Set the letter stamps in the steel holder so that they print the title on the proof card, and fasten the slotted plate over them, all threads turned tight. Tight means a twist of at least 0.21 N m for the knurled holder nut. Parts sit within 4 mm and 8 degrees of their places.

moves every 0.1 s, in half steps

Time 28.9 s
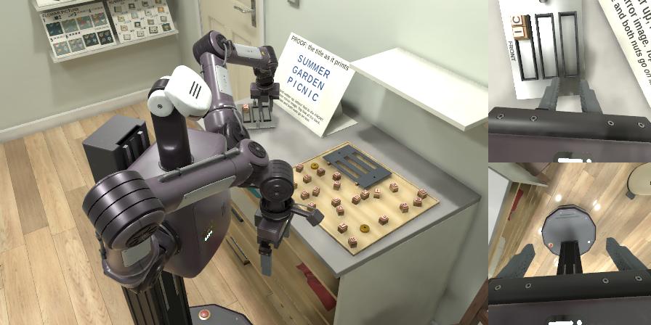C538 R509695415500600500459500409110e451607363 L518733631504597526599500486030e472633559

L593490406503524499500
L593492406504522498500
L593496403504522498500
L592498405501522498500
L592498405501522498500
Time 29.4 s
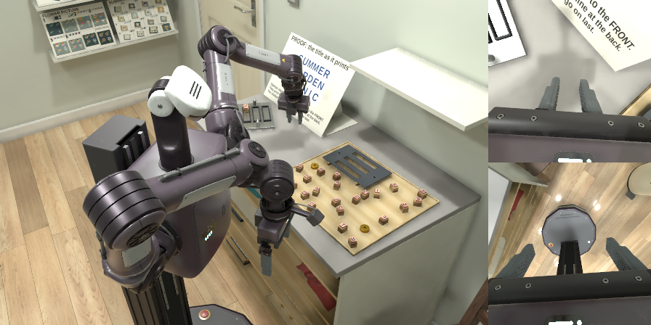C538 R509695415500600500459500409110e451607363 L545731604511596527593500464030e477629557

L594498404504522498500
L593498406504522498500e550518511
L592498405502522497500
L593498403502522497500
L594498404504522498500
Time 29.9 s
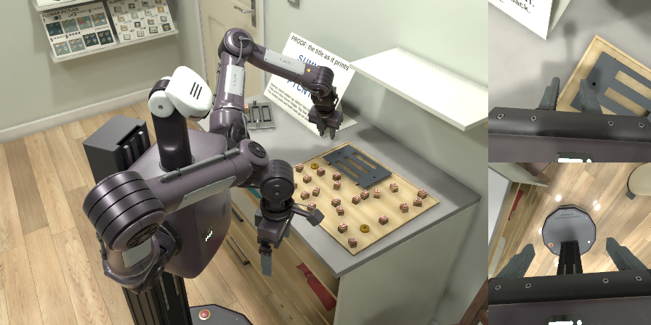C538 R509695415500600500459500409110e450607363 L572731577519594527584500445030e491633559

L594498404503522499500
L590498406501522498500
L586498410502520497500
L581498414503520495500e579534482
L577500419502518497500e576516469
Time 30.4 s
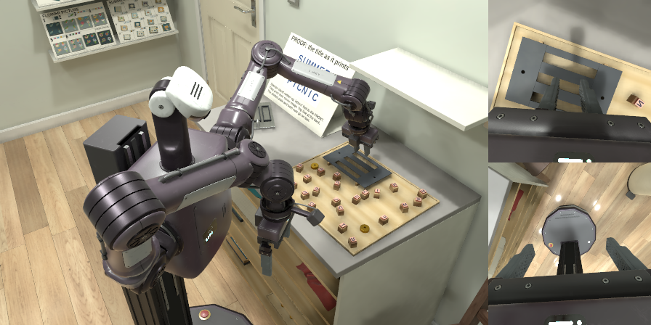C538 R510695415500600500459500409110e450607363 L597731551525593526571500429030e513643558

L574500424502516497500e573498455
L577506419501518496500e576478432
L588510407501522496500
L592512400502524497500
L591514402501522496500
